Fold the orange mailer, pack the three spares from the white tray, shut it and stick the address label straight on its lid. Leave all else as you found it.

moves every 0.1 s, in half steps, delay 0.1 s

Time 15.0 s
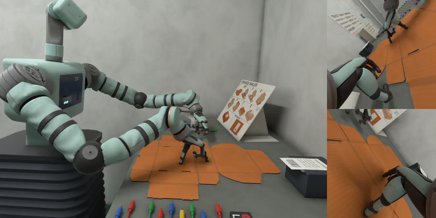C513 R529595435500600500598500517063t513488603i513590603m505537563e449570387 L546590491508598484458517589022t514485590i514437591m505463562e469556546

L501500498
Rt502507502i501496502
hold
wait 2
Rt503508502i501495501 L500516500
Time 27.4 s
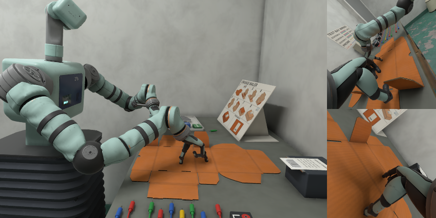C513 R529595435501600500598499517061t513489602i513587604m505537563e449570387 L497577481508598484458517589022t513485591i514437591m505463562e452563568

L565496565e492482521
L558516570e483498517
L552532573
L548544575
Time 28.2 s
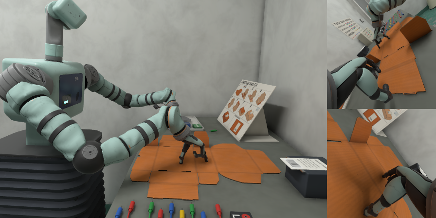C513 R529595435501600500598499517061t513489602i513587604m505537563e449570387 L519590511507598484459518589022t513485591i514437591m505463562e446562574

hold
Ri501487503
L500498497
hold
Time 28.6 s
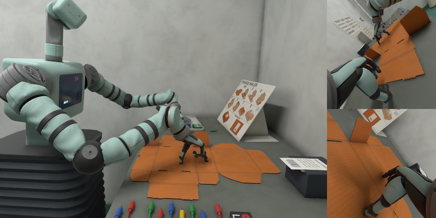C513 R529595435501600500598499517061t513489602i513587604m505537563e449570387 L521592514508598484458517589022t513485591i514437591m505463562e446562574

hold
Rt503506501
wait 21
Rt503505501
hold
Rt504505501
hold
hold
hold
hold
hold
hold
hold
hold
hold
hold
hold
hold
hold
hold
hold
hold
hold
L502522497
L501542496
L501532496
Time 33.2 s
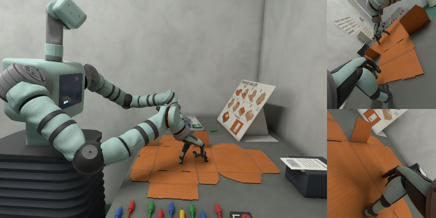C513 R529595435501600500598499518061t513489602i513587605m505537563e449570387 L521594514508598484458517589022t513485591i514437591m505463562e446563573

L500514493
L501504488
L500504483
L498504479
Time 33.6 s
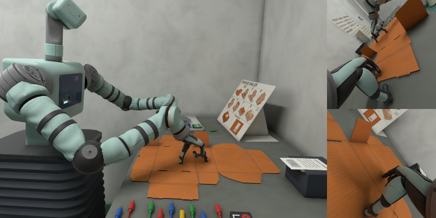C513 R529595435501600500598499518061t513489602i513587604m505537563e449569387 L521598513508599485458517589022t513485590i514437591m505463562e445565572

L498502479t501500501
L500492486t502500501
L501484491
L500476493
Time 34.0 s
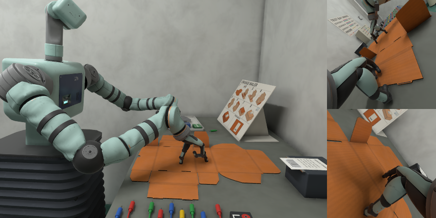C513 R529595435501600500598499518061t513489602i513587604m505537563e449570387 L521597510508599485458517589023t512486591i514437591m505463562e446565571

L501476496t503498499
L501494506e497504500
L501512516t503497499
L502520511t501499499
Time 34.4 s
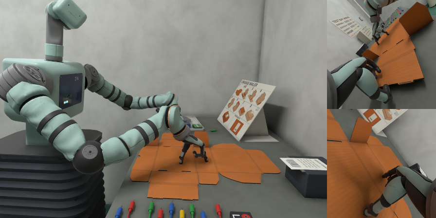C513 R529595435501600500598499518061t513489602i513587605m505537563e449570387 L521594510508598484459517589022t514485591i514437591m505463562e447564572

L501518498t499500500
L499510484
L498502479
L500502483
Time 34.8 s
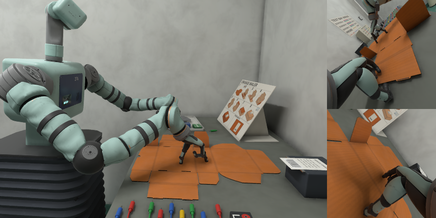C513 R529595435501600500598499518061t513489602i513587605m505537563e449570387 L521598510508599485458517589022t513484590i514437591m505463562e446566571

L501498491497500500500
L500486493486500495500
L501474496476500488500
L500466497473500486500
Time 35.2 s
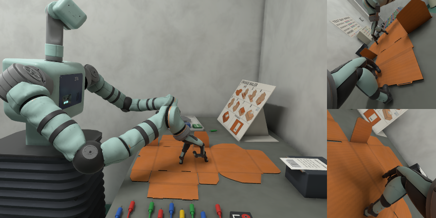C513 R529595435501600500598499518061t513489602i512587605m505537563e449570387 L521597509509598481459521589023t512486591i514437591m505463562e445567571

Ri502487503 L498466496470500487500t502498499
L497468493470500487500
L499470492470500487500t502498499
L499472492470500487500
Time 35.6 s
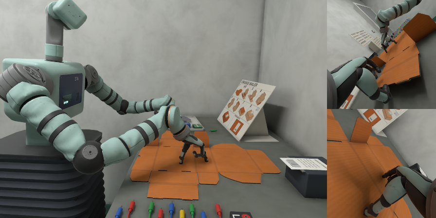C513 R529595435501600500598499518061t513489602i513587605m505537563e449570387 L520590509519590461462544582023t513485591i514437591m505463562e439571571

L498474489470500487500
L498476489469500485500
L498478489472498488500t502498500
L500486490483498493500
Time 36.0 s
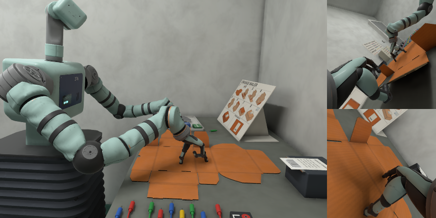C513 R529595435501600500598499518061t513489602i513587605m505537563e449570387 L520583507527577442468564570022t513485590i514437591m505463562e435578567

L500494493
L502498494498500499500
hold
Lt502499501
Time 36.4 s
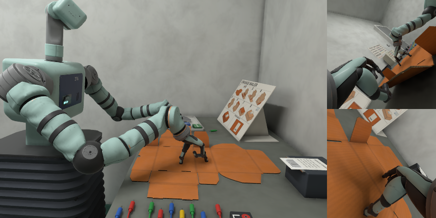C513 R529595435501600500598499518061t513489602i513587605m505537563e449570387 L520582507530571437470570564021t514484590i514437591m505463562e433580565

hold
hold
hold
hold
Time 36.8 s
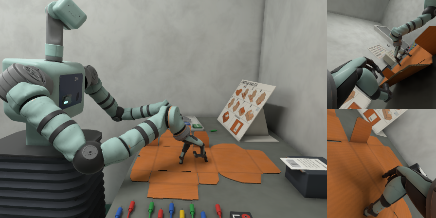C513 R529595435501600500598499518061t513489602i513587605m505537563e449570387 L520582506530571436470570564022t515484591i514437591m505463562e433580565

Lt500499500
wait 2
L500496497
L499484487t499500500
L498472474502500501500
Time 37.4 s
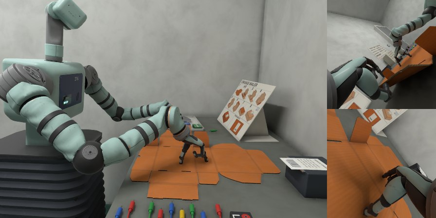C513 R529595435501600500598499518061t513489602i513587605m505537563e449570387 L520580505530571436470571564022t514484591i514437591m505463562e433580565

L500468468511500505500
L500470466522500510500t500499500
L500472466529500515500i500501500
Ri501487502 L500476466531502515500i500502500
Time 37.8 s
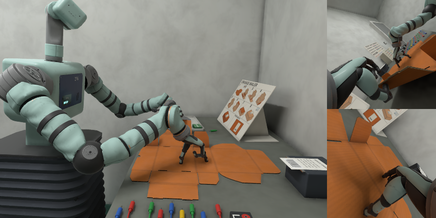C513 R529595435501600500598499518061t513489602i513587605m505537563e449570387 L519574499525581448465558574022t513484591i514437591m505463562e440572569

L500478468531502515500t500496499i500503499
L499478470533500516500t501492498i501507498m500500497
L499478467533498516500t502487497i502511496
L499482467533500516500t502487496i502510496
